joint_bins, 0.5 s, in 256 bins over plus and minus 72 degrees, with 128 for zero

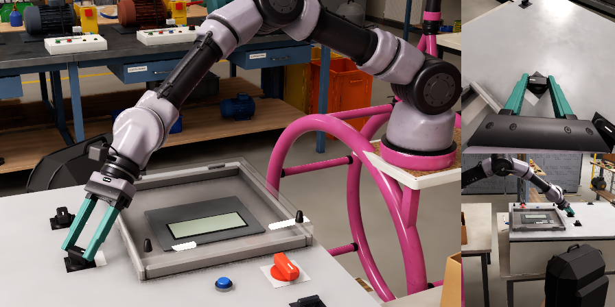R joints 102 58 27 74 23 13 115, 359 -949 1028, 41 -62 -67, -84 -54 -1, 41. Camera 1305 -1081 1583, -85 38 -38, 41 91 0

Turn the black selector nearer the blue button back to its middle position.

95 120 85 135 158 107 165 99
